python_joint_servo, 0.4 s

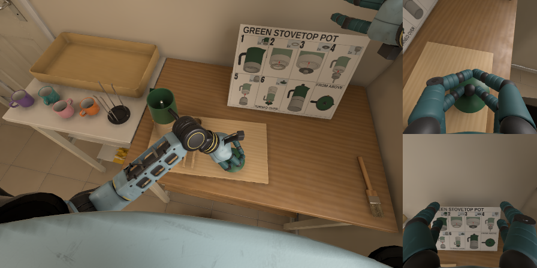R joints 91 79 -83 133 -147 59 -20, 559 -274 447, 94 0 -34, 0 -100 0, 105, tips 19 -60 131, 19 61 131, -19 60 131, -19 -60 131. L joints 4 11 -41 109 34 -71 54, 363 -72 90, 14 -63 -76, -98 -21 0, 0, tips 19 10 126, 19 -2 124, -19 -16 130, -19 15 129. Torso joints 843. Base. Head 8 62. Camera 117 7 674, 46 7 -88, 14 -99 0
right.servo_j([1.594, 1.380, -1.441, 2.319, -2.559, 1.038, -0.354])
right.gripper.move(0.105)
right.move_thumb(0.019, -0.060, 0.131)
right.move_index(0.019, 0.061, 0.131)
right.move_middle(-0.019, 0.060, 0.131)
right.move_ring(-0.019, -0.060, 0.131)
left.servo_j([0.061, 0.198, -0.708, 1.907, 0.591, -1.233, 0.950])
left.gripper.move(0.000)
left.move_thumb(0.019, 0.010, 0.126)
left.move_index(0.019, -0.002, 0.124)
left.move_middle(-0.019, -0.016, 0.130)
left.move_ring(-0.019, 0.015, 0.129)
torso.move(0.843)
base.move(0.000, 0.000, 0.000)
head.move(0.140, 1.082)

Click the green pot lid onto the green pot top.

left.servo_j([0.122, 0.267, -0.542, 2.173, 0.699, -1.500, 1.083])
left.gripper.move(0.003)
left.move_index(0.019, -0.002, 0.123)
left.move_middle(-0.019, 0.000, 0.122)
left.move_ring(-0.019, 0.000, 0.122)
